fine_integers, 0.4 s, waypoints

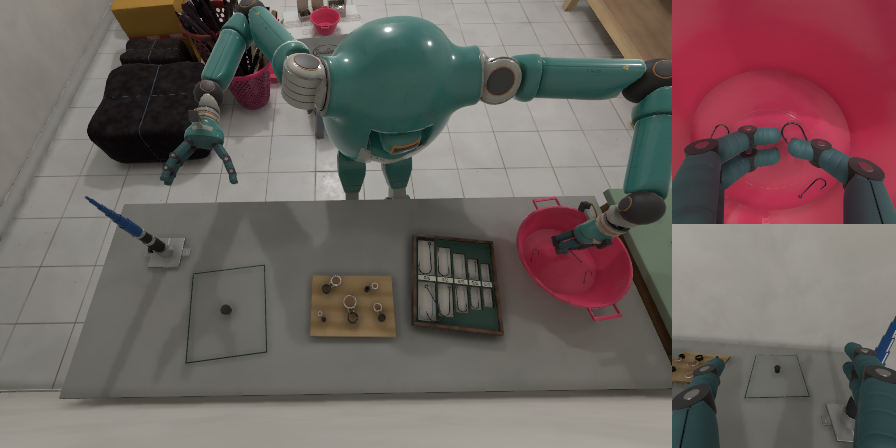R 266 -501 986, 99 -6 -14, -4 -99 12, 126, tips 0 -75 146, 12 74 147, -12 74 147. L 456 451 761, 0 -2 -100, 6 100 -2, 6, tips 0 13 130, 12 -11 131, -12 -11 131. Base. Camera 700 -221 1567, -43 4 -90, 10 99 -1
26561,-50100,98555,22892,665,19756,12610,0,-7489,14558,1151,7366,14673,-1152,7366,14673,45648,45128,76143,912,31348,-352,648,0,1250,13039,1152,-1109,13079,-1151,-1106,13080,0,0,0

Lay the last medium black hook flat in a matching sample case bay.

26573,-50109,98531,22891,657,19764,12610,0,-7487,14559,1151,7360,14675,-1152,7360,14675,47382,47285,77420,-2545,31246,-381,669,0,1179,12946,1151,-1103,13055,-1151,-1135,13096,1,1,1
